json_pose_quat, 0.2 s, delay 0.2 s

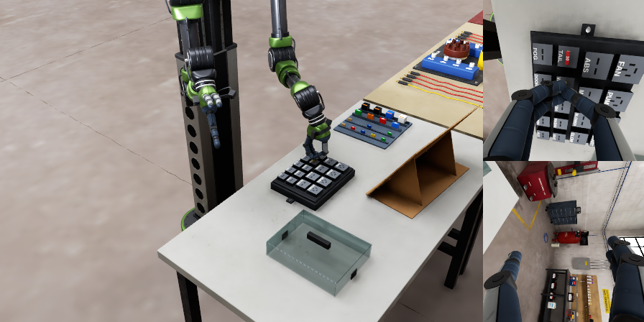R 503 -469 1259, 85 -49 -17, 15 -8 99, 126, tips 0 -75 146, 12 74 147, -12 74 147. L 490 0 904, -10 -1 -100, 99 9 -10, 0, tips 0 6 144, 12 -5 144, -12 -4 143. Base. Camera 1425 -1189 1966, -61 54 -58, 68 73 -4
{"right": {"position": [0.503, -0.469, 1.259], "rotation": [0.558, 0.662, 0.383, 0.322], "gripper": 0.126, "thumb": [0.000, -0.075, 0.146], "index": [0.012, 0.074, 0.147], "middle": [-0.012, 0.074, 0.147]}, "left": {"position": [0.490, 0.000, 0.904], "rotation": [0.034, -0.673, -0.738, 0.036], "gripper": 0.000, "thumb": [0.000, 0.006, 0.144], "index": [0.012, -0.005, 0.144], "middle": [-0.012, -0.004, 0.143]}, "base": [0.000, 0.000, 0.000]}

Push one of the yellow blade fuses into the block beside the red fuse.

{"right": {"position": [0.504, -0.469, 1.258], "rotation": [0.558, 0.663, 0.383, 0.321]}, "left": {"position": [0.488, 0.001, 0.893], "rotation": [0.035, -0.673, -0.738, 0.037], "thumb": [0.000, 0.001, 0.142], "index": [0.012, -0.002, 0.143], "middle": [-0.012, 0.001, 0.141]}}
